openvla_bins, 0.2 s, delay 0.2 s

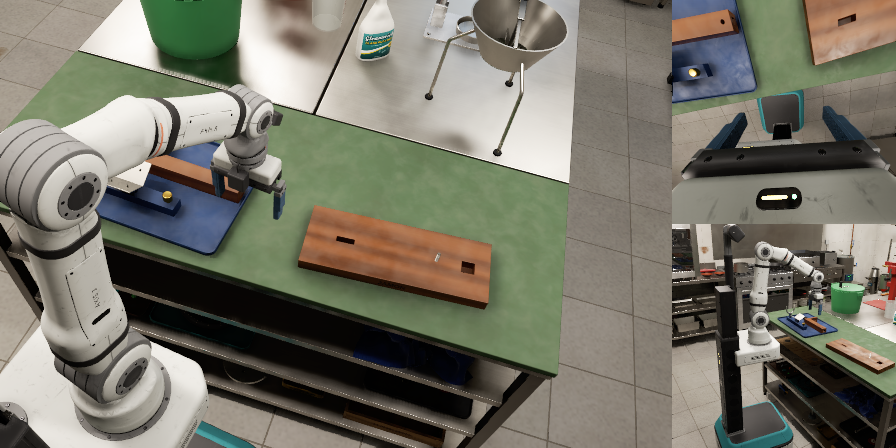R -164 -44 1126, -10 59 80, 92 36 -16, 110. Base. Camera 1124, 10 -59 -80

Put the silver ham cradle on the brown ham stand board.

100 117 142 128 127 127 255 128 128 128
